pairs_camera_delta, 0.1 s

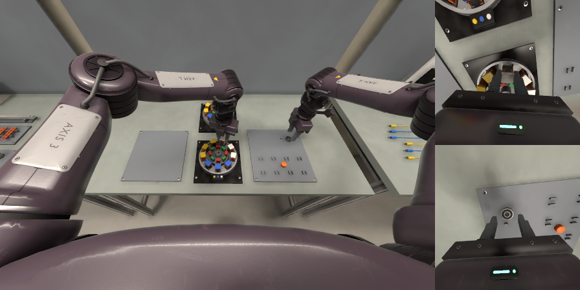R 362 -54 718, 0 57 82, -1 82 -57, 46. L 25 -27 672, 0 56 83, 94 29 -20, 25. Base. Head 0 55. Camera 610, 0 -56 -83

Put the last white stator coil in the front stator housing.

R: position x=+0 y=+2 z=+2 | L: position x=+0 y=+0 z=+1 rotation rx=+0.0 ry=-0.1 rz=+0.0 grip=-25 | base forward=+0 left=+0 turn_left=+0.0 | head pan=+0.1 tilt=+0.0
